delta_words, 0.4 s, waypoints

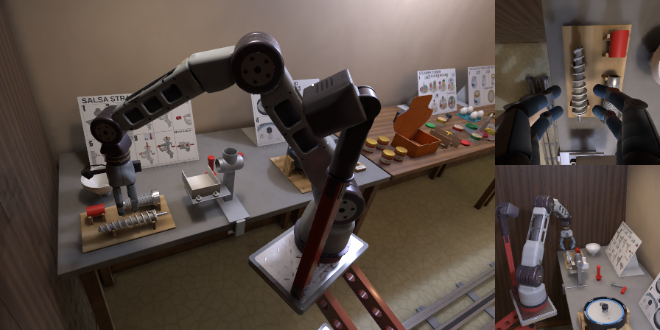R -293 605 634, 0 100 1, -45 -1 89, 48, tips 18 -32 146, 18 32 147, -18 32 147, -18 -32 147. Base. Camera 734, 6 57 82, 99 -10 0

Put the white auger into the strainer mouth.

R left 15 down 16 near 8 tipnear 1 close 1t500500500i500500500m500500500r500500500 B500500500
